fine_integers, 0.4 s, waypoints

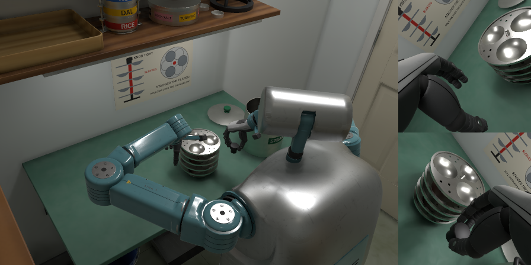R 454 -172 153, 0 0 -100, 94 33 0, 27, tips 15 25 124, 21 67 125, 4 68 125. L 511 79 192, 0 1 -100, -94 34 0, 70, tips 15 -5 124, 21 -89 126, 4 -89 125. Base. Camera -269 620 1042, 60 -51 -62, -61 -79 6
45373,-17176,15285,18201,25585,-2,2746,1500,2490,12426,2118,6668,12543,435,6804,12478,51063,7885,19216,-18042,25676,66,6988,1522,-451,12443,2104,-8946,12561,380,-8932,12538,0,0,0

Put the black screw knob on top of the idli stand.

48773,-12452,20504,18206,25594,-9,1266,1701,4295,11926,2041,5394,12165,402,6352,12332,51058,7890,19198,-18044,25681,60,6969,1533,-429,12444,2099,-9007,12554,377,-8878,12491,13,22,2
